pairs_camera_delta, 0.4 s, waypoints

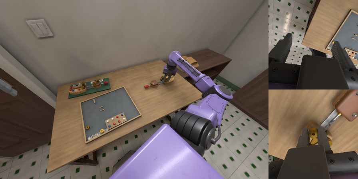R 279 -86 778, 0 66 75, -95 -24 20, 22. L -533 36 342, 0 66 75, 78 -47 41, 94. Base. Head -39 49. Camera 597, 0 -66 -75

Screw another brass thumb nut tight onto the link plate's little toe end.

R: position x=+3 y=-3 z=+6 rotation rx=+0.0 ry=+0.1 rz=+0.0 grip=-22 | L: position x=+0 y=+0 z=+0 | base forward=+0 left=+0 turn_left=+0.0 | head pan=+0.1 tilt=+0.0
